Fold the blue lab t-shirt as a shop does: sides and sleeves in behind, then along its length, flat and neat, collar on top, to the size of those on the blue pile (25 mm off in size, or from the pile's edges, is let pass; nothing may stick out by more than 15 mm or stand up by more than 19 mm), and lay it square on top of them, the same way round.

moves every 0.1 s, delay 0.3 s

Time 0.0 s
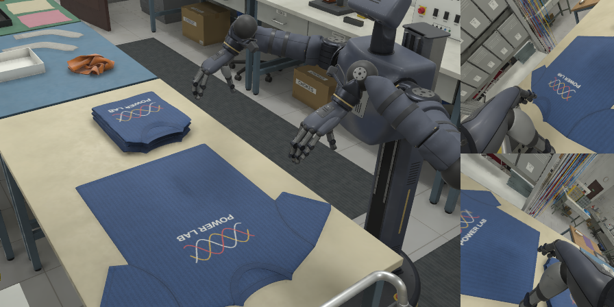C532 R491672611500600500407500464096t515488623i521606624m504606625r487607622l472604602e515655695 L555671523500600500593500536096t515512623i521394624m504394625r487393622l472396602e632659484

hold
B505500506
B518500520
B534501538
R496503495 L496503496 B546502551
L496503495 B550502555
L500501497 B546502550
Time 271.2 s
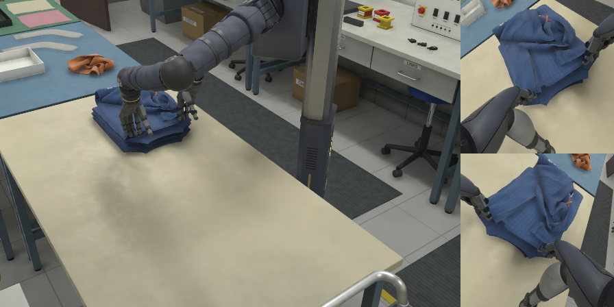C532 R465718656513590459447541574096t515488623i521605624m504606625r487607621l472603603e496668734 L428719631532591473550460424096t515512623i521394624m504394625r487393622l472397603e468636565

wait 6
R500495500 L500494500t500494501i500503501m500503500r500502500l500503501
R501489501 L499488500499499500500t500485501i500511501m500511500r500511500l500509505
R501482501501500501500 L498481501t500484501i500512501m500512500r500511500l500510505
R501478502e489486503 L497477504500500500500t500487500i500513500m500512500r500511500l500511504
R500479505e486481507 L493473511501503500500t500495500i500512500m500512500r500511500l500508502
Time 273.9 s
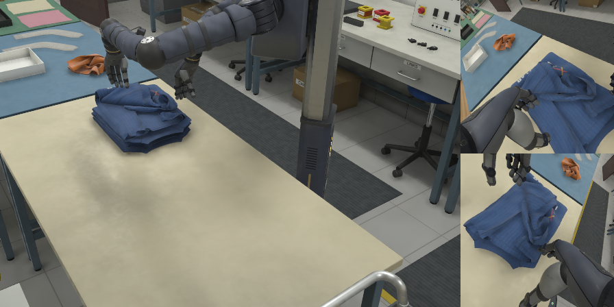C532 R462703671512591459447540575096t515488623i521605624m504606625r487607621l472603603e490656748 L408693676517594471530467410060t515490624i521416625m504416625r487415622l472413609e446635600

R496500509 L498496538502507502500
R496500509 L499497539502507502500
R496500509 L500497538502506503500
R497500508 L501498533501505503500
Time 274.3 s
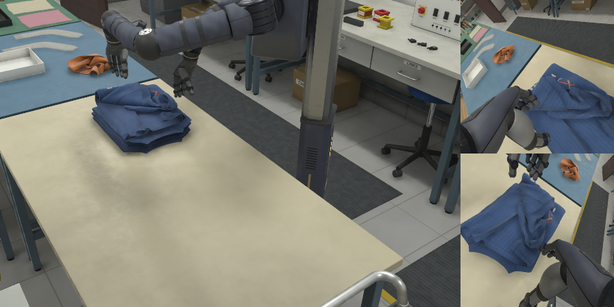C532 R461703675512591459447540575096t515488623i521605624m504606625r487607621l472603603e491655752 L405690692510595472521470407060t515491624i521416625m504416625r487415622l472413609e443634615

R498499506 L501498527501504502500
R498499504 L501499520501504501500
R498500502e499496503 L501500514501503501500
L501500507
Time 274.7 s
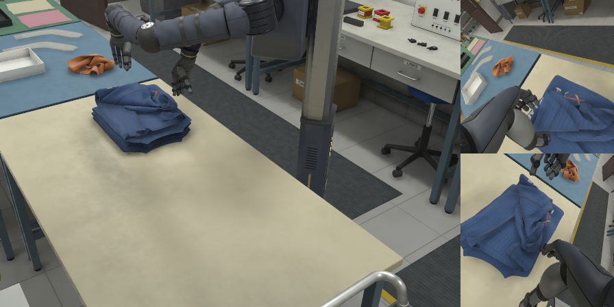C532 R459703678512591459447540574096t515488623i521605624m504606625r487607621l472603603e492655755 L405689708505596473513473405060t515491624i521416625m504416625r487415622l472413609e443634629

L500500502
hold
hold
R499500498
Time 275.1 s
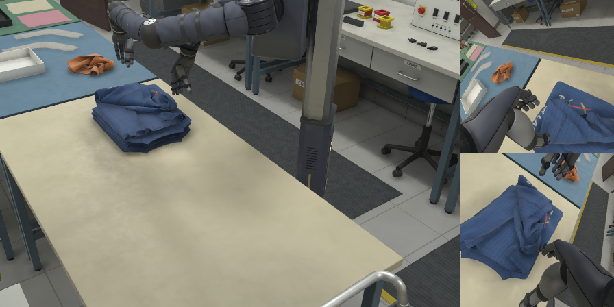C532 R458703680512591459447540575096t515488623i521605624m504606625r487607621l472603603e491654756 L405689715503596474510474404060t515491624i521416625m504416625r487415622l472413609e444633636

R496500495500499500500
R494500491
R492501488501500499500
R490502485501500499500
R488503483501499499500
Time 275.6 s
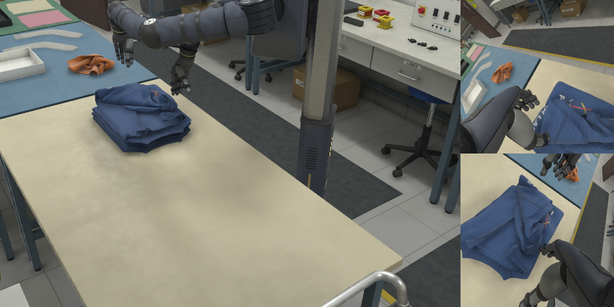C532 R458703679512591460447540574096t515488623i521605624m504606625r487607621l472603603e491654755 L405689715503597474510474404060t515491624i521416625m504416625r487415622l472413609e444633636

R487505482501499498500
R488507482501499498500
R489509483501499498500
R491512485501499498500
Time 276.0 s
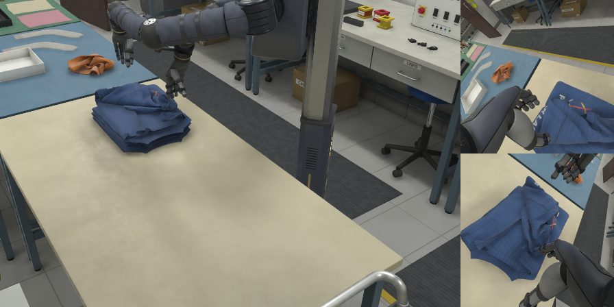C532 R454704673514591461447540574096t515488623i521605624m504606625r487607621l472603603e488653748 L405689715503597474510474404060t515491624i521416625m504416625r487415622l472413609e444633636

R495516489501499499500
R498519493501499499500e500503489
R500518497 Le499496499
R500515499
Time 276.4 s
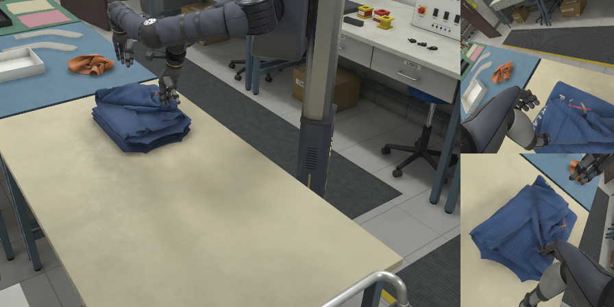C532 R449708665518591463447541574096t515488623i521605624m504606625r487607621l472603603e487654738 L405689715503597474510474404060t515491624i521416625m504416625r487415622l472413609e444633636

R501512500
R501509500
R500504500
hold
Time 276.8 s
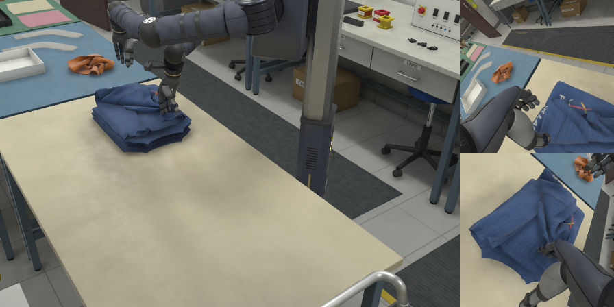C532 R448716663519591464447541574096t515488623i521605624m504606625r487607621l472603603e487655735 L405689715503597474510474404060t515491624i521416625m504416625r487415622l472413609e444632636

hold
R500500500
hold
Rm500501500
hold
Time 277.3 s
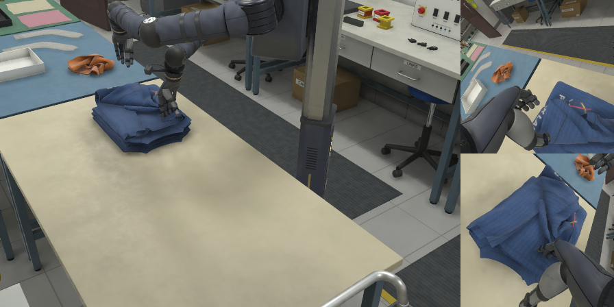C532 R448718663519591464447541574096t515488623i521605624m504606626r487607621l472603603e488656735 L405689715503597474510474404060t515491624i521416625m504416625r487415622l472413609e444632636

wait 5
Rm500501501
hold
R500501499
R500502499501500500500
R501503497m500501499
R502502495
R503501494m501500499
R503500495
R503500495m500499500
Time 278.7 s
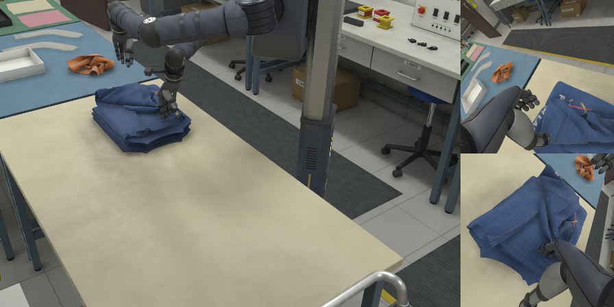C532 R449719663519591464447540574096t515488623i521605624m504607626r487607621l472603603e488657733 L405689715503597474510474404060t515491624i521416625m504416625r487415622l472413609e444632636

R503500494
R503501494
R504500494
R504500494
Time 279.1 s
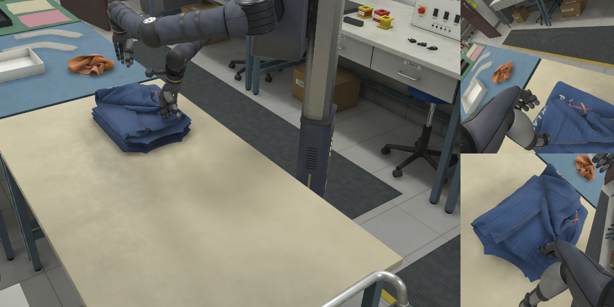C532 R450719660519591464447540575096t515488623i521605624m504607625r487607621l472603603e488657732 L405689715503597474510474404060t515491624i521416625m504416625r487415622l472413609e444632636

R503500495
R502500496
R502500497
hold
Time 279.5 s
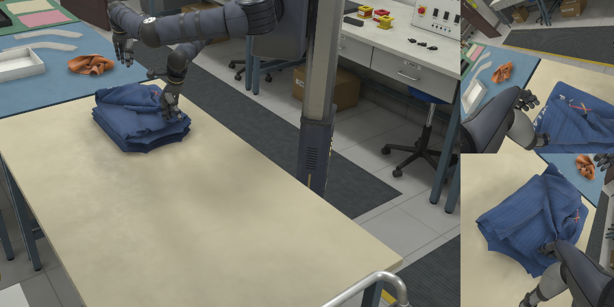C532 R451719658519591464447540574096t515488623i521605624m504607625r487607621l472603603e488657729 L405689715503597474510474404060t515491624i521416625m504416625r487415622l472413609e444632636

hold
hold
Rm500499501
hold
hold
Rm500499500
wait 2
